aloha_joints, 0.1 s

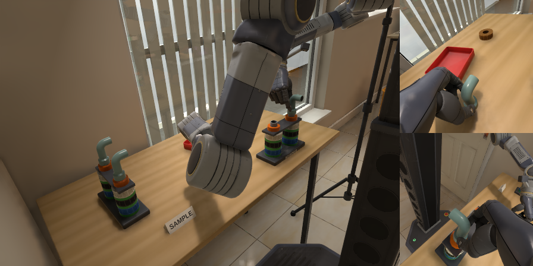R joints 57 73 -114 105 110 -71 -62, 250 -137 166, -34 -12 -93, -34 94 0, 7, tips 17 30 124, 16 61 125, 7 45 62, -10 43 56, -22 42 51. L joints 91 36 -122 93 59 -39 -11, 375 118 29, -17 -32 -93, -88 48 0, 7, tips 15 -30 124, 16 -61 126, 7 -44 65, -10 -41 58, -21 -40 53. Torso joints 655. Base. Camera -208 634 534, 70 -54 -46, -65 -76 -9
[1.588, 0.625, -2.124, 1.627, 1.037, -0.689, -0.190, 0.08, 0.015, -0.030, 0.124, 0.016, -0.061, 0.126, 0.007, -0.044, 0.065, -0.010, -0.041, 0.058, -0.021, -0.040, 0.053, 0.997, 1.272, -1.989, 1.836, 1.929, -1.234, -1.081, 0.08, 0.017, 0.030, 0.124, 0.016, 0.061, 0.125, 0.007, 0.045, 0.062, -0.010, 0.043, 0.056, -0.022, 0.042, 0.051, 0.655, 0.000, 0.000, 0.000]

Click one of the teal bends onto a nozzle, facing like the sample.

[1.587, 0.625, -2.123, 1.627, 1.035, -0.691, -0.189, 0.00, 0.016, -0.048, 0.118, 0.018, -0.044, 0.120, 0.007, -0.044, 0.063, -0.010, -0.041, 0.056, -0.021, -0.041, 0.051, 1.001, 1.266, -1.997, 1.829, 1.921, -1.231, -1.089, 0.00, 0.017, 0.047, 0.119, 0.018, 0.044, 0.119, 0.007, 0.045, 0.062, -0.010, 0.043, 0.056, -0.021, 0.042, 0.051, 0.655, 0.000, 0.000, 0.000]
